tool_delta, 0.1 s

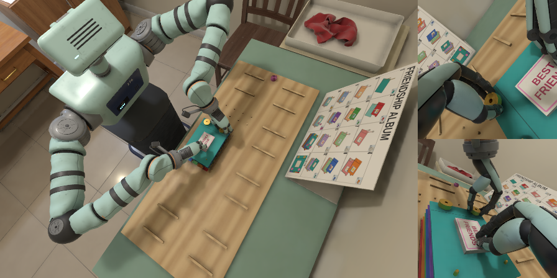R -119 685 240, 26 88 41, 89 -38 25, 0, tips 12 36 103, 19 42 105, 3 41 104. L -36 691 305, 0 100 1, -79 -1 62, 18, tips 14 -24 104, 17 -54 105, 3 -55 105. Base. Camera 1551, -12 93 36, 99 13 0

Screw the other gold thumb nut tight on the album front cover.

R499499502500500500500t500502500i499497499m500499500 L499500500500500550485t500486496i499512496m500507497 B500500500
